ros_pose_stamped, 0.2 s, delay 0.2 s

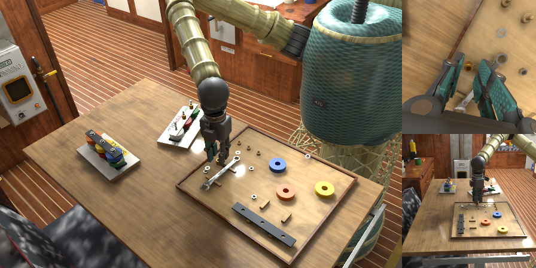R 650 -39 899, 0 0 -100, -39 92 0, 27. Camera 1129 587 1653, -43 -63 -64, -78 62 -9
pose: {position: {x: 0.6498, y: -0.0394, z: 0.8989}, orientation: {x: 0.197, y: -0.980, z: 0.001, w: 0.000}}
gripper: {position: 0.0270}

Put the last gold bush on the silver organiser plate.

pose: {position: {x: 0.6505, y: -0.0393, z: 0.8845}, orientation: {x: 0.198, y: -0.980, z: 0.002, w: 0.000}}
